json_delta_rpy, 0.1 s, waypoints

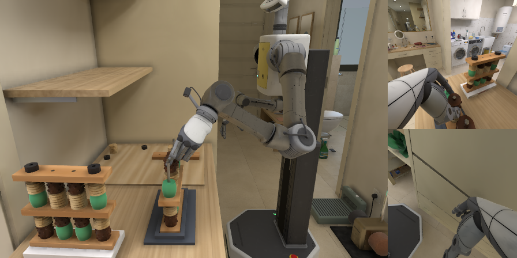R 223 -246 842, -38 0 -93, 93 2 -38, 104, tips 9 -10 133, 25 112 135, 7 113 135, -11 113 131. L 524 679 1087, 53 -11 -84, -15 -99 3, 18, tips 15 -28 134, 17 -75 135, 7 -48 67, -11 -47 60. Base. Camera 446 1360 1400, 2 -95 -31, -100 -2 -1

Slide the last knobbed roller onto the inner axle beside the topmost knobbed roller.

{"right": {"position": {"x": -0.2, "y": 0.1, "z": 0.0}, "rotation": {"roll": 0.0, "pitch": -0.4, "yaw": -0.1}, "index": {"index_x": 0.0, "index_y": -0.1, "index_z": 0.0}, "middle": {"middle_x": 0.0, "middle_y": -0.1, "middle_z": 0.0}, "ring": {"ring_x": 0.0, "ring_y": -0.1, "ring_z": 0.0}}, "left": {"position": {"x": -0.2, "y": -0.9, "z": -4.6}, "grip": 0.03, "thumb": {"thumb_x": -0.1, "thumb_y": -23.6, "thumb_z": -6.9}, "index": {"index_x": 4.0, "index_y": 25.3, "index_z": -8.1}, "middle": {"middle_x": 0.0, "middle_y": 0.0, "middle_z": -0.1}, "ring": {"ring_x": 0.0, "ring_y": -0.1, "ring_z": 0.0}}, "base": {"forward": 0.1, "left": -0.9, "turn_left": 0.0}}
